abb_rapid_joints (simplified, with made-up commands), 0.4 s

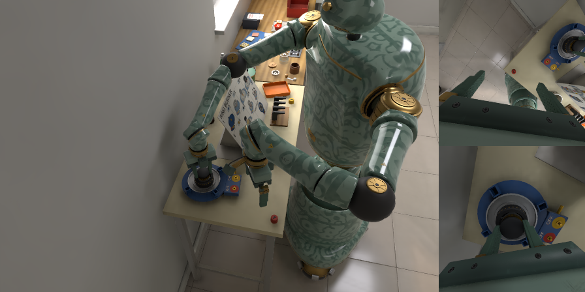R joints 88 2 -110 51 -108 80 -68, 570 -35 85, 0 0 -100, -99 -10 0, 46. L joints 106 51 -95 114 130 -109 97, 447 226 289, 0 0 -100, 0 -100 0, 110. Torso joints 309. Base. Camera 642 772 1102, -12 -67 -74, -96 26 -7
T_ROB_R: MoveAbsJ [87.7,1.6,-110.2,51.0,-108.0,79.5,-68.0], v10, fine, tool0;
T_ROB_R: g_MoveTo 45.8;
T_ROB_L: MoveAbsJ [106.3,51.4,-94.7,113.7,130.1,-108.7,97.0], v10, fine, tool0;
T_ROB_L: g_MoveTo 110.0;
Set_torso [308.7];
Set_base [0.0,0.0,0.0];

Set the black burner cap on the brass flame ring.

T_ROB_R: MoveAbsJ [87.9,1.7,-110.5,52.0,-108.5,79.3,-66.9], v10, fine, tool0;
T_ROB_R: g_MoveTo 60.8;
T_ROB_L: MoveAbsJ [106.4,51.4,-94.7,113.7,130.2,-108.7,97.0], v10, fine, tool0;
